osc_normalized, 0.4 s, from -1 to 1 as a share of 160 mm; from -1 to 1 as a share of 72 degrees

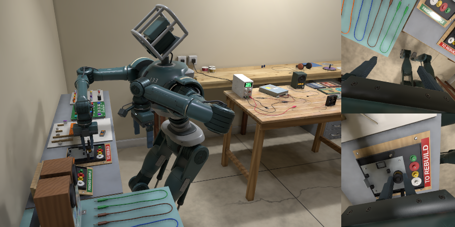R 432 -52 56, 0 0 -100, -97 26 0, 26. L 283 289 232, 0 0 -100, 0 -100 0, 110. Base. Camera 647 1144 755, -45 -79 -41, -87 49 0

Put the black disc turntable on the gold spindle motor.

[0.001, 0.000, -0.017, 0.000, 0.000, 0.000, 0.63, 0.000, 0.000, 0.000, 0.000, 0.000, 0.000, -1.00, 0.000, 0.000, 0.000]
